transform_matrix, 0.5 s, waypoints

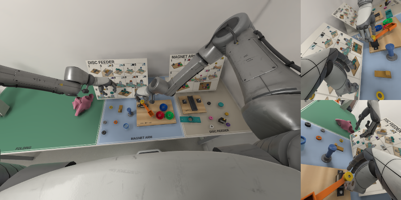R 516 20 81, 1 0 -100, 47 88 0, 31, tips 15 27 134, 25 74 136, 7 74 135, -11 44 71. L 576 238 133, 0 -1 -100, -51 86 -1, 41, tips 14 -22 134, 25 -79 136, 7 -80 135, -11 -43 71. Base. Head -5 57. Camera 126 -5 694, 54 -5 -84, -9 -100 0
right matrix: -0.883 0.470 0.015 0.516 0.470 0.883 -0.004 0.020 -0.015 0.003 -1.000 0.081; gripper: 0.031; thumb: 0.015 0.027 0.134; index: 0.025 0.074 0.136; middle: 0.007 0.074 0.135; ring: -0.011 0.044 0.071
left matrix: -0.861 -0.508 0.001 0.576 -0.508 0.861 -0.006 0.238 0.002 -0.005 -1.000 0.133; gripper: 0.041; thumb: 0.014 -0.022 0.134; index: 0.025 -0.079 0.136; middle: 0.007 -0.080 0.135; ring: -0.011 -0.043 0.071
base: 0.000 0.000 0.000
head: -0.088 0.994

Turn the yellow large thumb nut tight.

right matrix: -0.967 -0.255 0.006 0.517 -0.255 0.967 0.008 0.019 -0.008 0.006 -1.000 0.080; thumb: 0.015 0.026 0.134; ring: -0.011 0.044 0.070
left matrix: -0.861 -0.508 0.000 0.576 -0.508 0.861 -0.006 0.239 0.003 -0.005 -1.000 0.132
